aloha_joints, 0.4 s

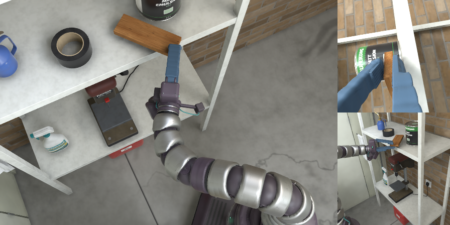R joints -2 3 -2 26 88 -26 -153, 526 -330 1301, 23 -97 0, 0 0 -100, 18. Torso joints 75. Camera 367 215 2319, 10 -32 -94, -95 -32 1
[-0.026, 0.060, -0.027, 0.462, 1.533, -0.457, -2.677, 0.15, 0.075]

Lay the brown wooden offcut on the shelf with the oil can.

[-0.030, 0.062, -0.028, 0.462, 1.533, -0.458, -2.664, 0.00, 0.075]
